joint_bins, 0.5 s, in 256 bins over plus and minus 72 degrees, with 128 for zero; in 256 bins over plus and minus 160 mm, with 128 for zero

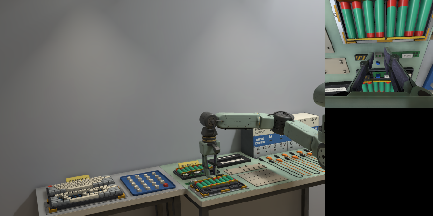R joints 25 98 -82 95 -81 97 -91, 710 210 839, 0 0 -100, 30 96 0, 27. Torso joints 561. Camera -548 1328 1453, 81 -56 -18, -58 -82 -6

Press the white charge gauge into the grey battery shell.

128 127 127 129 127 127 128 57 128
